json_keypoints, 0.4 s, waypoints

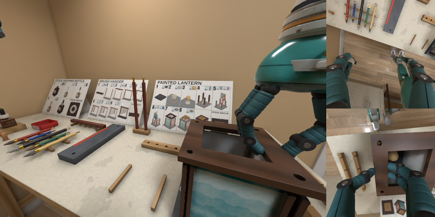R 363 -155 185, 1 3 -100, 29 96 3, 25, tips 0 -20 144, 12 22 146, -12 22 146. L 415 419 376, -1 0 -100, 1 -100 0, 126, tips 0 75 145, 12 -74 147, -12 -74 147. Base. Camera 201 7 291, 95 7 -29, 8 -100 0
{"right": {"points": [362.3, -158.1, 305.1, 356.5, -176.4, 184.6, 369.5, -133.8, 185.7], "thumb": [0.0, -19.8, 143.8], "index": [11.5, 21.8, 145.7], "middle": [-11.5, 21.8, 146.1]}, "left": {"points": [416.7, 419.0, 496.3, 416.2, 346.3, 376.1, 414.7, 492.4, 376.6], "thumb": [0.0, 75.1, 145.4], "index": [11.5, -74.0, 146.6], "middle": [-11.5, -74.0, 146.6]}, "base": [0.0, 0.0, 0.000]}

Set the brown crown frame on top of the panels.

{"right": {"points": [362.3, -158.2, 293.6, 358.7, -169.4, 173.3, 367.5, -140.7, 174.1], "thumb": [0.0, 7.4, 130.3], "index": [11.5, -1.0, 136.8], "middle": [-11.5, -2.0, 137.0]}, "left": {"points": [416.6, 419.0, 496.4, 416.2, 346.4, 376.1, 414.6, 492.4, 376.6]}, "base": [0.0, -0.1, 0.000]}
